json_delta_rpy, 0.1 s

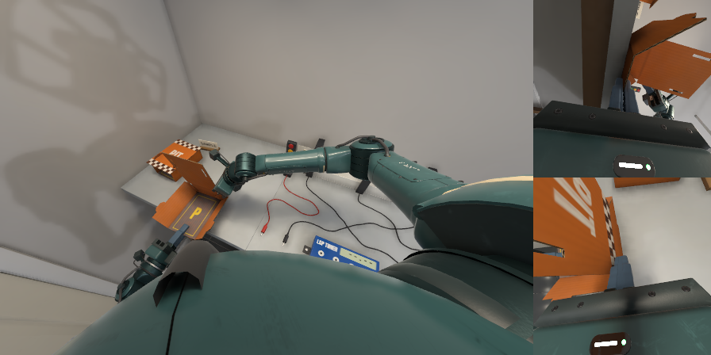R 532 10 82, 43 46 -77, 78 -63 6, 0. L 454 151 3, 71 -71 -1, 0 -1 100, 1. Base. Camera 103 -26 588, 62 -22 -76, -33 -94 0

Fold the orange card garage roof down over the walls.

{"right": {"position": {"x": 1.3, "y": -8.8, "z": 0.8}, "rotation": {"roll": -0.5, "pitch": -2.6, "yaw": 1.9}}, "left": {"grip": 0.00}}
